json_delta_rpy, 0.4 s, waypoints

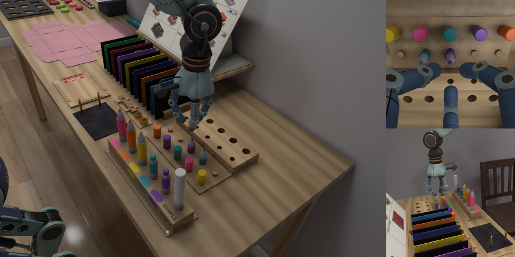R 476 -194 111, -1 1 -100, 45 89 0, 26, tips 0 -21 146, 18 10 147, -18 11 146. Base. Camera 149 -650 559, 45 62 -64, 83 -55 6

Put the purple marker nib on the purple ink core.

{"arm": {"position": {"x": 10.5, "y": 0.0, "z": -63.3}, "rotation": {"roll": -0.2, "pitch": -0.5, "yaw": 0.0}, "grip": 0.19, "thumb": {"thumb_x": 0.0, "thumb_y": 0.0, "thumb_z": 0.2}, "index": {"index_x": 0.2, "index_y": 0.0, "index_z": 0.1}, "middle": {"middle_x": 0.4, "middle_y": -0.3, "middle_z": 0.1}}}
